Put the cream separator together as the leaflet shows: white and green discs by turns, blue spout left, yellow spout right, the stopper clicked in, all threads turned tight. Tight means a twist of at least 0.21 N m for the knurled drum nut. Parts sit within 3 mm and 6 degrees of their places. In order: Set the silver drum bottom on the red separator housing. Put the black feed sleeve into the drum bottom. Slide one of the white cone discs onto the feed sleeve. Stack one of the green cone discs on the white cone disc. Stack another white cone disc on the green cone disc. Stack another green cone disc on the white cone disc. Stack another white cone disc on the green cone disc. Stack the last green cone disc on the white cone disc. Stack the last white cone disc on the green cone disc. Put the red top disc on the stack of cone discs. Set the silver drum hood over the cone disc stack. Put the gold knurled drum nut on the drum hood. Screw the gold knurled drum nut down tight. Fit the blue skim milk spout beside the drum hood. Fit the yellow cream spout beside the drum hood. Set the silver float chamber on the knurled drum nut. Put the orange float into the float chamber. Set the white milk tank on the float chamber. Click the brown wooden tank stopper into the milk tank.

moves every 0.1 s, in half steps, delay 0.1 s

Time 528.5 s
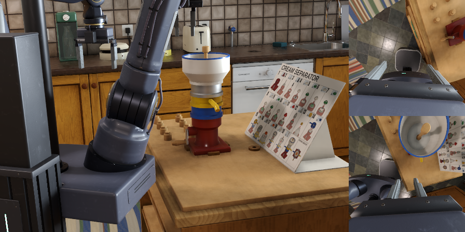C514 R507528603500600500600500497036e499483526 L434554629500600500596500471110e368482589

done
